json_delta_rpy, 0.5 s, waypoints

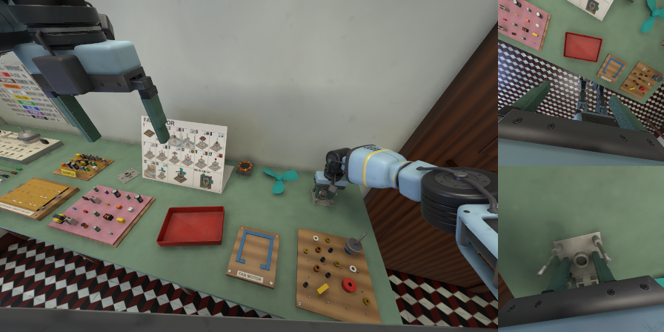R 611 -307 22, -1 -1 -100, 12 99 -1, 41. L 377 212 463, 0 0 -100, 0 -100 0, 110. Base. Head 2 42. Camera 146 3 607, 74 3 -67, 3 -100 0

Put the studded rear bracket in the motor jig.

{"right": {"position": {"x": 1.0, "y": -0.2, "z": -4.9}, "rotation": {"roll": 0.0, "pitch": -0.4, "yaw": 0.3}, "grip": 0.20}, "left": {"position": {"x": -0.1, "y": -0.4, "z": 0.4}, "rotation": {"roll": 0.1, "pitch": -0.1, "yaw": 0.0}}, "base": {"forward": -0.4, "left": -0.3, "turn_left": 0.0}}
